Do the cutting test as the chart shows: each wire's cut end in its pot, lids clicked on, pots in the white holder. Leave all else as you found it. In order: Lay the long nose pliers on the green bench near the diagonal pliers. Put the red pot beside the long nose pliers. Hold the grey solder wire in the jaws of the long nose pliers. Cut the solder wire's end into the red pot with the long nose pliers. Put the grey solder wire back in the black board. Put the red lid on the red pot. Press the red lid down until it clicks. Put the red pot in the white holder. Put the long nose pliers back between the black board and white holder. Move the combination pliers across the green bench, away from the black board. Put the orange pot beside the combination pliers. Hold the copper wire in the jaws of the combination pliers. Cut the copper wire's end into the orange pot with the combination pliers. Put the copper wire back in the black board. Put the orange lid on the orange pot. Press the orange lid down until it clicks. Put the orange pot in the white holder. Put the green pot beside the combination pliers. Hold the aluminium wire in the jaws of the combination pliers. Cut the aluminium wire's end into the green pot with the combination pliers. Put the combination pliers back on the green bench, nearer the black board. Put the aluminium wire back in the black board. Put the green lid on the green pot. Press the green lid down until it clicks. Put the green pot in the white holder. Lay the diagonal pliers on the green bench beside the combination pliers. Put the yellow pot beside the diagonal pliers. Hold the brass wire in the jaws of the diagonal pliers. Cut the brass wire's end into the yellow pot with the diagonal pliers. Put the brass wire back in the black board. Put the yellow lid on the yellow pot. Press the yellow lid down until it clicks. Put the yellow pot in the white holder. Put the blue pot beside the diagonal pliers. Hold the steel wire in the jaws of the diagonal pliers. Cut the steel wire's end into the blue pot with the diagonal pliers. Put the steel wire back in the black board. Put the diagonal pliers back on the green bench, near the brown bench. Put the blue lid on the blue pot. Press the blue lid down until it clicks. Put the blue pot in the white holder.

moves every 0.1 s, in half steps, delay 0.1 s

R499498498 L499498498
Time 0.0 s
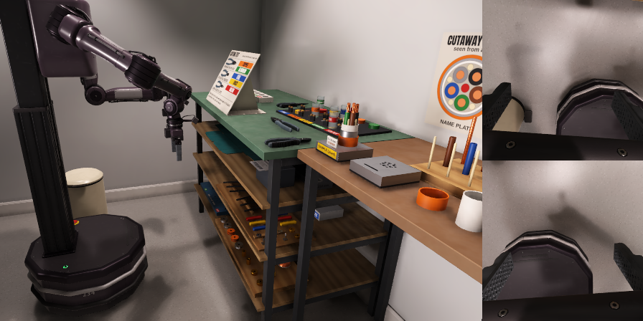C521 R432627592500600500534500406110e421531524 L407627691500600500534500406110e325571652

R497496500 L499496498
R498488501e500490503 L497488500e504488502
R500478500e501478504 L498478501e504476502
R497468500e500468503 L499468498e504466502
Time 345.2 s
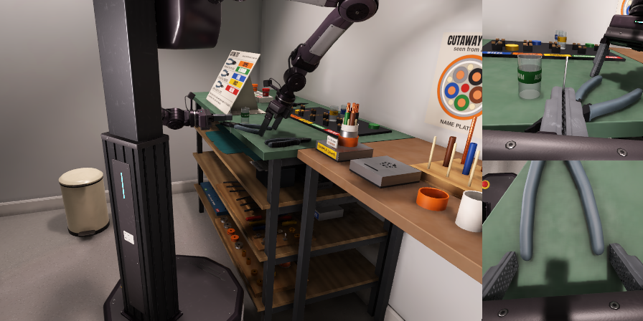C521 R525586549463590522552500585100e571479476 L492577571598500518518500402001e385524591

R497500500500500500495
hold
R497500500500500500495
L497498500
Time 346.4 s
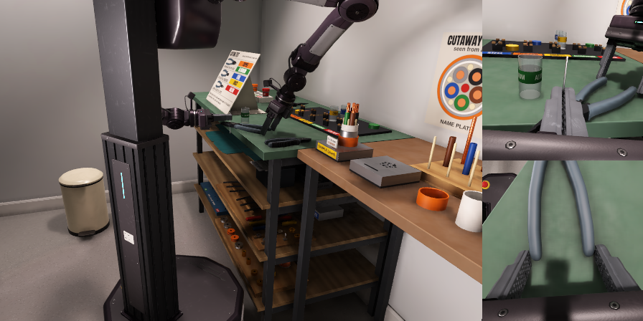C521 R525586549463590522552500585070e571479476 L492577571598500518518500402001e385524591

R497500500500500500495
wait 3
L499500498500500500540
L499500498500500500540
L499500498500502500540
R499500498500500500495 L499498498500502500540
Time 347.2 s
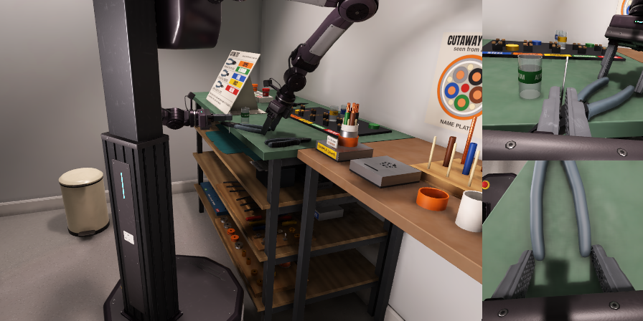C521 R525586549463590522552500585061e571479476 L492577571598500518518500402012e385524591

L497498500500500500540
L497498500500500500540
R499498498499500498495 L499500498500500500536
R499498498499500498495
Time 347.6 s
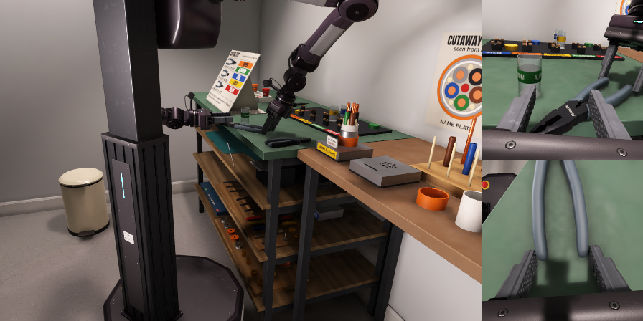C521 R525586549463590522552500585056e571479476 L492577571598500517517500402064e385524592

R497500500
R497500500500500500495
hold
R499498498500500500495
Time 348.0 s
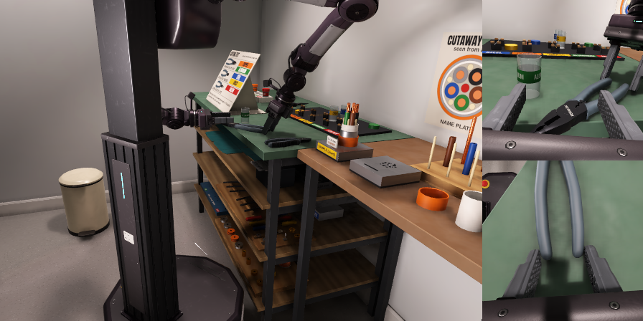C521 R525586549464591522552500585047e571479477 L492577571598500517517500402078e385524592

hold
R499498498500500500495
hold
hold
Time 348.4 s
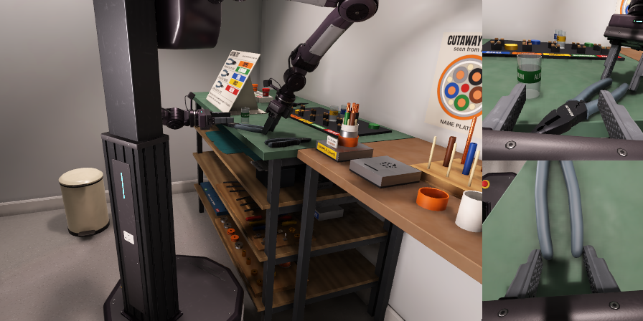C521 R526586549464591522552500585045e571479476 L492578571598500517517500402078e385524592

hold
hold
hold
hold
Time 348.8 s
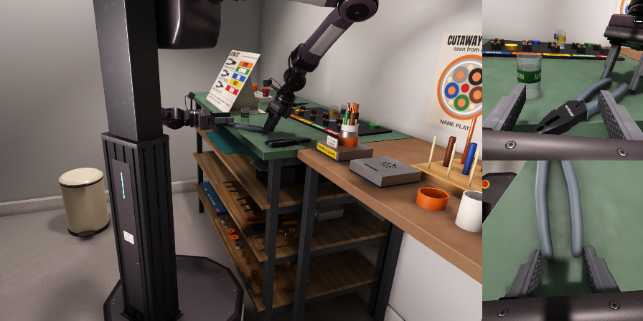C521 R526586549464591522552500585045e571479476 L492577571598500517517500402078e385524592

hold
hold
hold
hold
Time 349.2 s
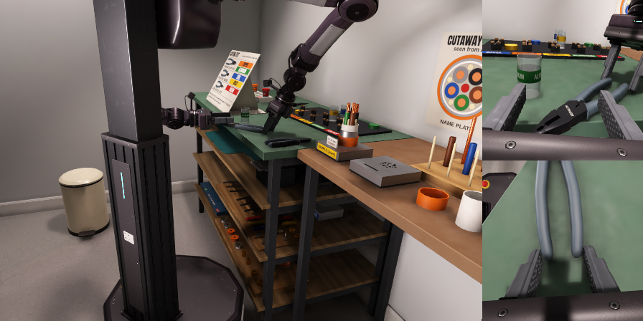C521 R526586549464591522553500585045e571479476 L492577571598500517517500402078e385524592

R499498498500500500531
hold
hold
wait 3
R497500500
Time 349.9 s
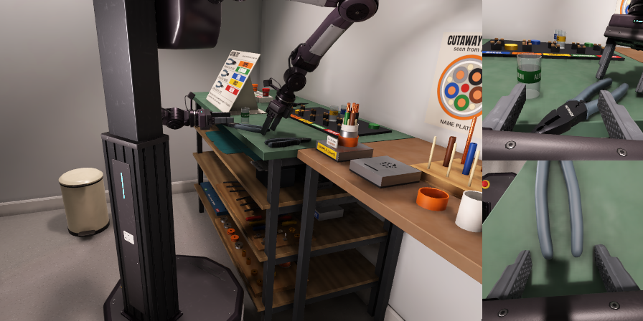C521 R526586549464591522553500585075e571479476 L492577571598500517517500402078e385524592

hold
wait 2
L482482497
R499496498 L464464494
R500476497 L451450492
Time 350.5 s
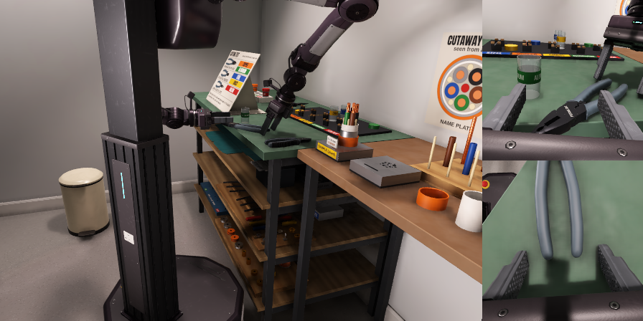C521 R526586549464590522553500585075e571479476 L491576571598500517517500402078e384523592

R503454495 L447440490
R508438493 L450438491
R509428492 L458446491e466462516
R509428492 L476468494
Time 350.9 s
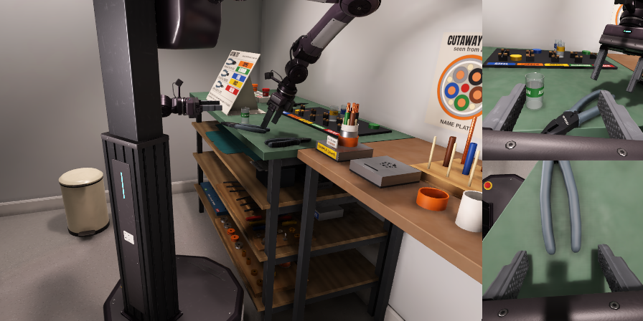C521 R527577548464591522553500585076e571475472 L480564569598500518518500402078e373515596

R508438493 L493488498
R506464498
R502488499 L500500500
hold
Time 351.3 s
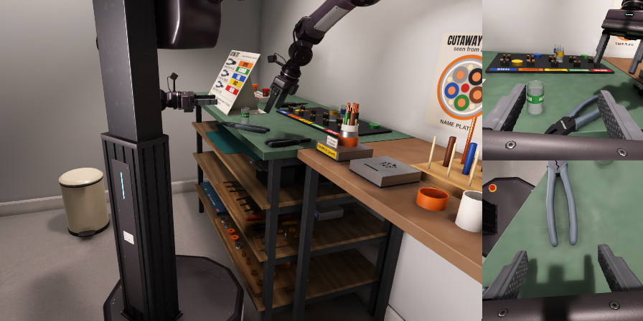C521 R529565547464591522553500585076e570471466 L477560568598500517517500402078e371512597

hold
hold
hold
L497500497
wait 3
B498501499
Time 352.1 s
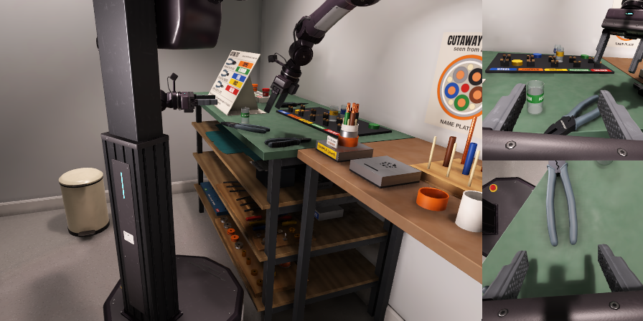C521 R529565547464591522553500585076e570471466 L477560568598500517517500402078e371512597

B493504495
B485509490
B477515485
B470520481
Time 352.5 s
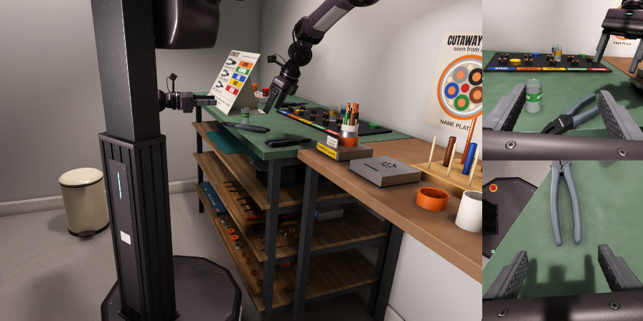C521 R527565545464590522554501584076e567471462 L476560567599500516516500401078e369512597

B463524476
B458527472
B453530469
B450533467
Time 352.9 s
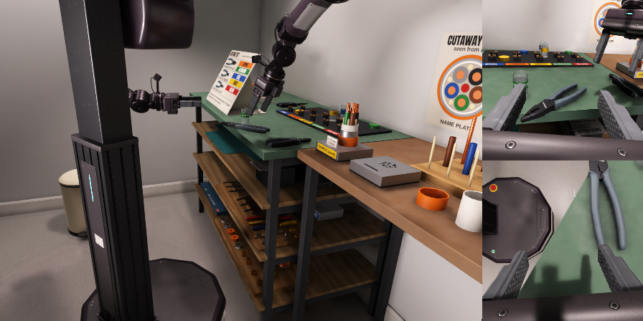C521 R511564531466591525560500580076e546471446 L462560557600500509509500400078e359512595

B447535464
B445537463
B443537462
B443537462
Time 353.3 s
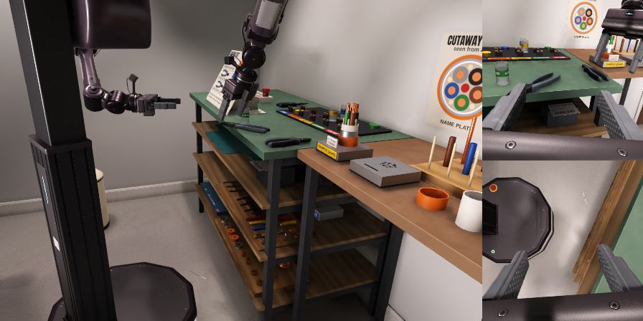C521 R488565514468590529568500573076e513471426 L442560545600500498498500400078e343512594

B445537463
B447535465
B450533467
B455530470
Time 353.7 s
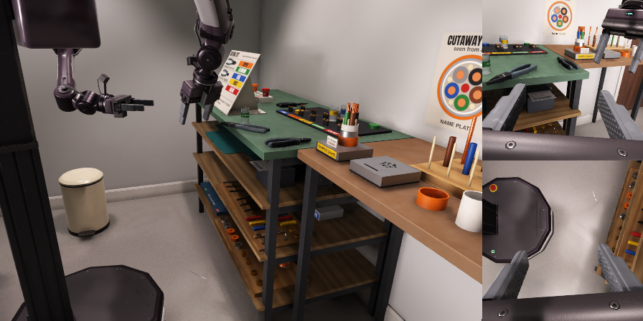C521 R461564498472590532576500565076e476471408 L419560534599500486486500401078e327512594

B460526473
B465522477
B471518481
B479514486
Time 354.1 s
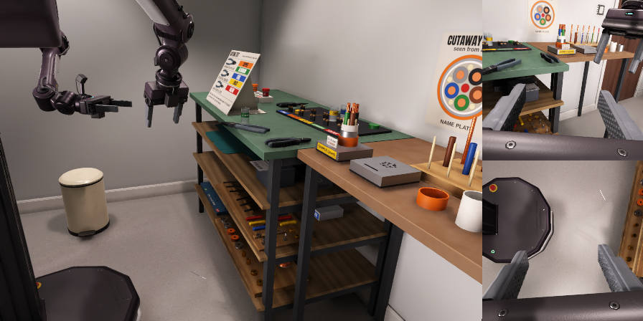C521 R440564489475591534581500558076e448471398 L401560529598500478478500402078e315512596

B486509491
hold
hold
hold
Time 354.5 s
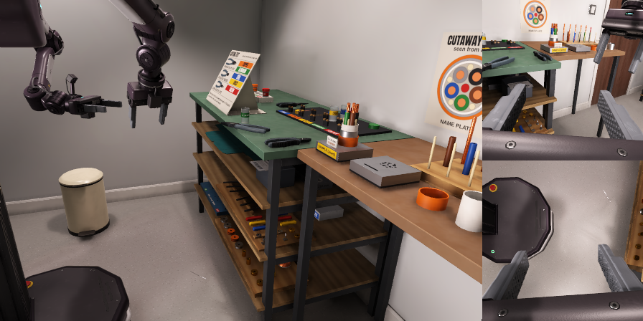C521 R432564486476591535583500556076e437471395 L394560527597500475475500403078e310512597

hold
hold
hold
hold
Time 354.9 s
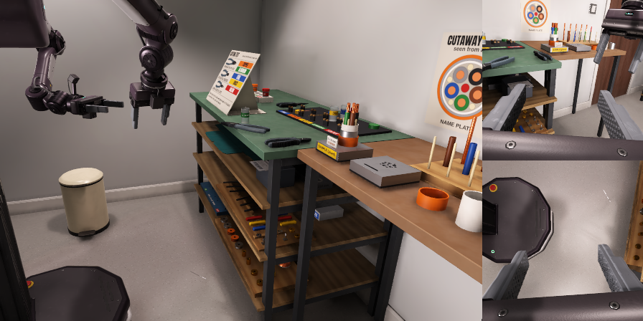C521 R434565486476590535583501556076e438471395 L395560527597500475475500403078e310512597

hold
hold
hold
R495504488495514497500 L489506509505498515500
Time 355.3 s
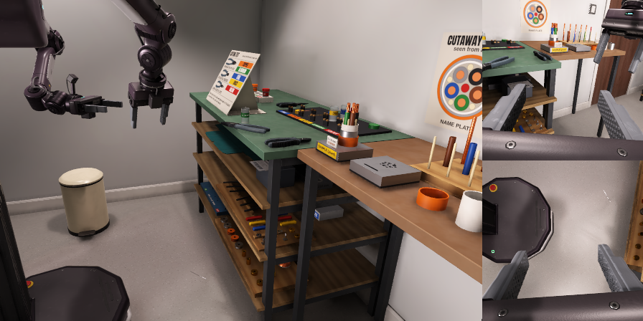C521 R433565486476591535583500556076e438471395 L395560527597500475475500403078e310512597

R490508477490528495500 L477514520508494530500
R484512469489532494500 L468518527507494536500
R483516465489532494500 L464518531507494536500
R485518461488532495500 L463520537509494538500
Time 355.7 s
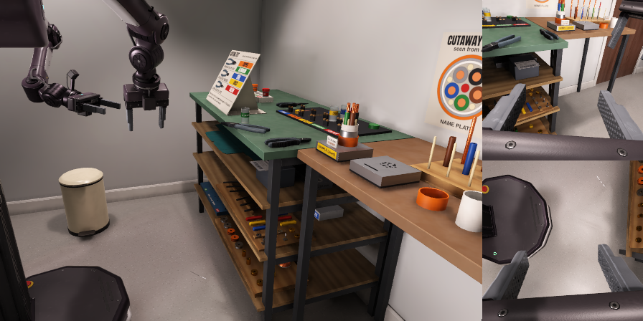C521 R432567482484593533591501541076e435471392 L391563531596519479478500402078e306505601

R483520456489532496500 L460522540507494536500
R482520455487532498500 L460522540507496536500
R479518454487532498500 L457520539507496536500
R481518456487532498500 L457520539507494536500
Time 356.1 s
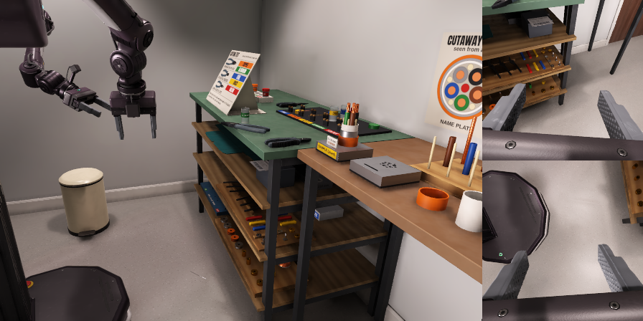C521 R428571473495596527598501517076e430472387 L383568539587546485483500402078e297492604

R481520456489532499500 L457520539506494537500
R479520454487530500500 L457520539504494536500
R481520453487532500500 L457518539504494536500
R479520454486532502500 L456518538504494536500
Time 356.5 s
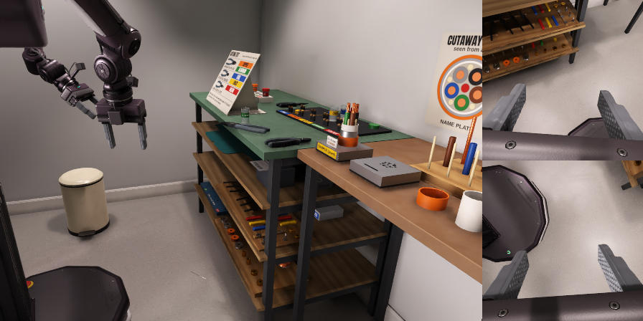C521 R424575463501598518600500493076e427472384 L373572548572569491487500401078e289479605

R478518456487532503500 L453518538503494537500
R479516460488532505500 L453518538503494537500
R481514463488532505500 L453518538504496539500
R485512468488530505500 L453518538503496537500
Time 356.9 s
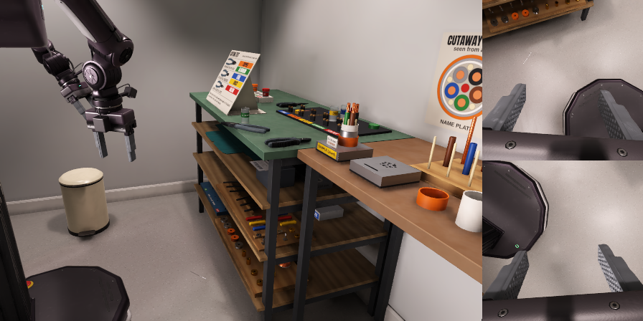C521 R420580453502600508595501468076e425473383 L364576557550586496492500400078e283470603

R489508475490528503500 L453518538503494537500
R493504485493518501500 L455516534501494538500
L460512530501496538500
L464510523501496538500
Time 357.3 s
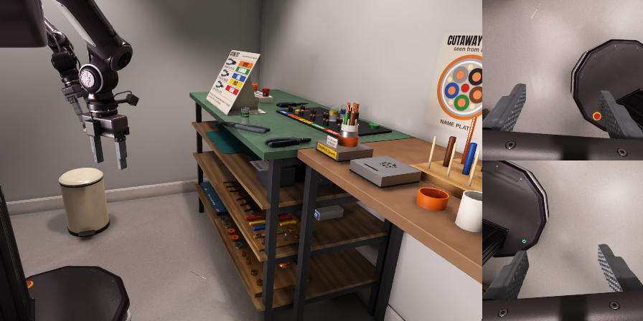C521 R418582448501600500587500450076e426474383 L354580565524597499496500400078e284469603

L470508518500494537500
L482504510500496524500
hold
hold
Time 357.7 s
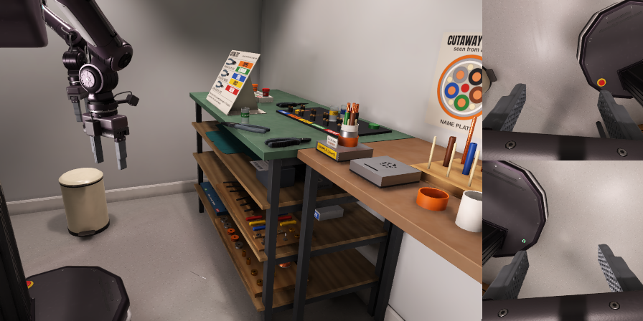C521 R418582448500600500587500450076e427474384 L348581570501600500500500400078e293475607

hold
hold
hold
R500500500 L500500497
